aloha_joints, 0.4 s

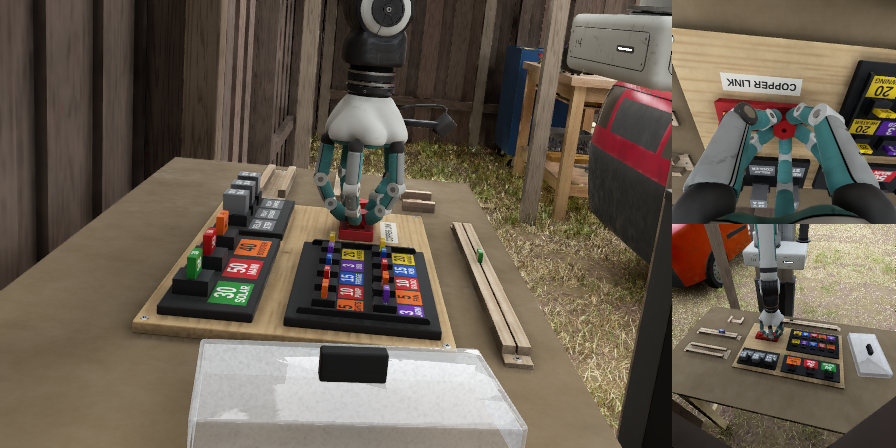R joints -15 39 123 -1 18 -23, 464 109 905, 0 0 -100, 78 62 0, 22, tips 0 -19 146, 17 -6 146, 12 15 146, -10 17 146, -20 -5 146. Torso joints 814. Base. Camera 518 1090 1153, -3 -96 -26, -100 0 8
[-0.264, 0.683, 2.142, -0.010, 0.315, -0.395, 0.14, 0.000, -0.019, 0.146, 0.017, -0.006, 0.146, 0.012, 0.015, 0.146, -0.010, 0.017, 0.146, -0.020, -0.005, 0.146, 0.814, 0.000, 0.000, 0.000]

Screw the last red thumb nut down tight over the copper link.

[-0.260, 0.681, 2.142, -0.001, 0.313, 0.456, 0.05, 0.000, -0.007, 0.140, 0.001, 0.000, 0.136, 0.000, 0.003, 0.137, -0.002, 0.001, 0.136, -0.001, 0.000, 0.136, 0.814, 0.000, 0.000, 0.000]
